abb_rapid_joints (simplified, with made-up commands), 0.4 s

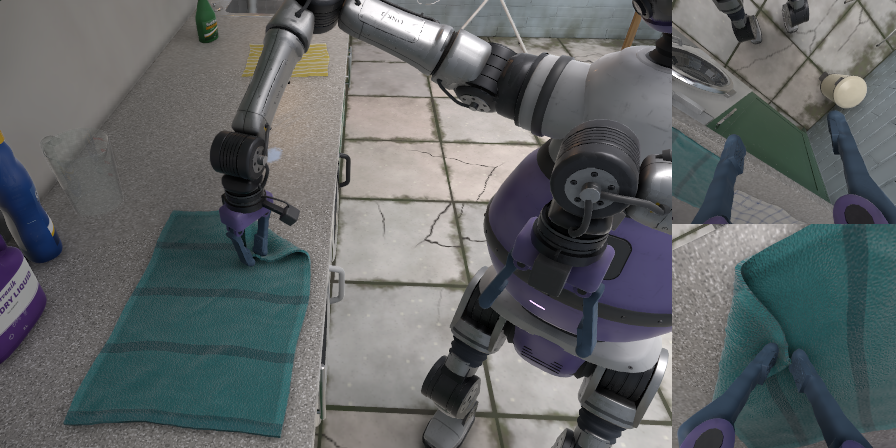R joints -40 120 14 98 -69 58 -74, 445 -486 932, 0 0 -100, 100 0 0, 16. L joints 102 11 -83 89 102 -99 80, 445 -6 1105, 0 0 -100, 0 100 0, 100. Torso joints 249. Camera 883 36 1569, -61 -46 -65, -60 80 0
T_ROB_R: MoveAbsJ [-40.2,119.6,13.6,98.1,-68.9,58.5,-74.0], v10, fine, tool0;
T_ROB_R: g_MoveTo 15.8;
T_ROB_L: MoveAbsJ [102.3,10.6,-83.1,88.6,102.1,-99.2,79.7], v10, fine, tool0;
T_ROB_L: g_MoveTo 100.0;
Set_torso [249.4];

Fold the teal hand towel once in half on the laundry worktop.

T_ROB_R: MoveAbsJ [-39.0,119.0,12.7,99.0,-69.5,58.7,-73.6], v20, fine, tool0;
T_ROB_R: g_MoveTo 5.6;
